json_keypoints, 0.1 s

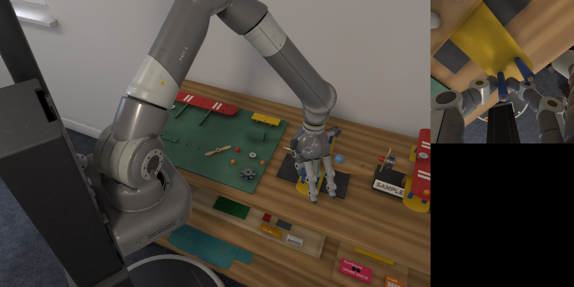R 555 -92 875, -2 -7 -100, -24 -97 8, 9, tips 0 -18 175, 30 104 173, 0 14 178, -30 98 175. Base. Camera -50 -518 1636, 40 63 -67, 84 -55 -2
{"arm": {"points": [557.5, -83.1, 994.5, 558.5, -77.8, 873.8, 551.5, -105.8, 876.0], "thumb": [0.0, -18.0, 175.3], "index": [30.3, 103.6, 172.9], "middle": [0.0, 14.3, 178.2], "ring": [-30.3, 98.4, 175.4]}, "base": [0.0, 0.0, 0.000]}

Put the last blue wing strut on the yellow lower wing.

{"arm": {"points": [557.5, -83.1, 994.4, 559.1, -75.4, 873.5, 550.9, -108.2, 876.1], "thumb": [0.0, -22.0, 175.3], "index": [30.3, 104.1, 173.4], "middle": [0.0, 17.3, 178.2], "ring": [-30.3, 98.3, 175.5]}}
